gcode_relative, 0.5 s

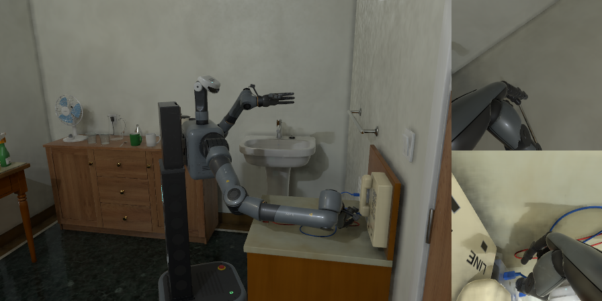R 524 -585 64, 92 39 -7, -23 36 -91, 14, tips 17 26 124, 25 67 125, 6 44 75, -13 40 67. L 543 121 446, 58 -81 10, -81 -58 5, 96, tips 17 13 122, 29 -106 123, 6 -107 125, -18 -107 121. Base. Camera -222 -1670 661, 22 94 -26, 97 -23 -3

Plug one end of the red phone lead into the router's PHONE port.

T1 G91 G1 X-66.5 Y20.5 Z45.9 A-2.7 B1.4 C-1.1 S16.4
T1 M100 (thumb) -0.1 -1.8 0.0
T1 M100 (index) -0.3 1.7 -0.1
